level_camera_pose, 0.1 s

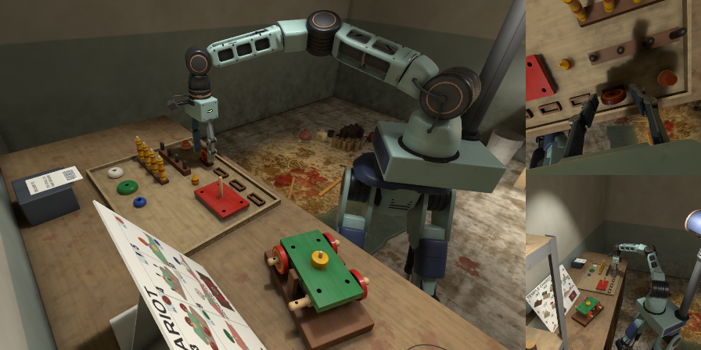R -170 480 829, -1 100 -1, -67 0 74, 70. Base. Camera 535, 3 56 83, 100 -4 0
R458620457499600499433500574070 B500500500

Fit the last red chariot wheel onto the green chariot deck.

R458622457499600499433500574070
